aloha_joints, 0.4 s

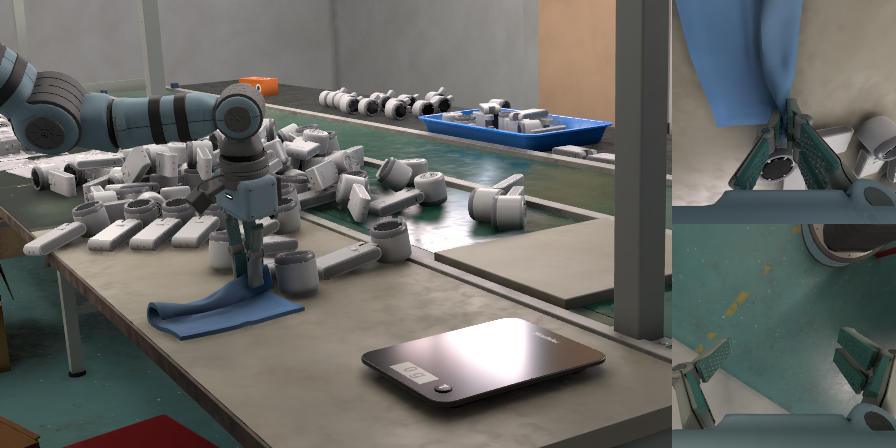R joints 31 24 83 23 -115 -3, 429 -354 865, 0 0 -100, 0 100 0, 120. L joints 28 34 61 20 -94 36, 387 493 789, -7 16 -99, -79 59 15, 5. Torso joints 363. Camera 908 -738 1163, -30 93 -23, 95 29 -6
[0.483, 0.597, 1.058, 0.349, -1.643, 0.629, 0.04, 0.547, 0.421, 1.454, 0.396, -2.009, -0.053, 1.00, 0.363]

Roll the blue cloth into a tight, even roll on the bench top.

[0.676, 0.401, 0.777, -0.099, -1.627, 0.671, 0.17, 0.546, 0.421, 1.456, 0.397, -2.010, -0.052, 1.00, 0.363]
